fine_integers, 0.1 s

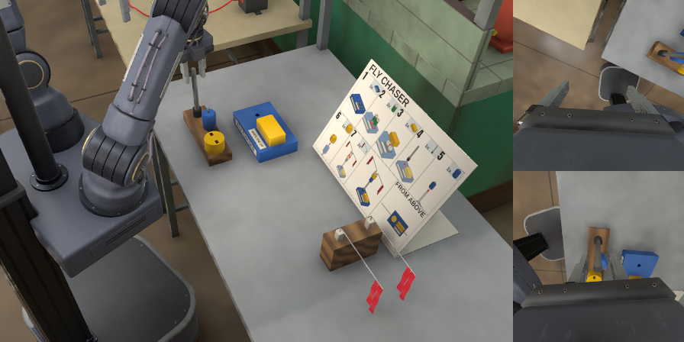R 442 15 176, 0 0 -100, 98 -17 0, 40. L 382 281 292, 0 0 -100, 0 -100 0, 110. Base. Camera -291 -984 1109, 48 49 -73, 72 -69 1
44232,1500,17562,-24038,-20188,4,4006,38171,28056,29243,31412,-1,-33,11000,0,0,0

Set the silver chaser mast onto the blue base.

44186,1563,15194,-24042,-20190,1,4006,38159,28060,29242,31418,-1,-17,11000,3,2,3
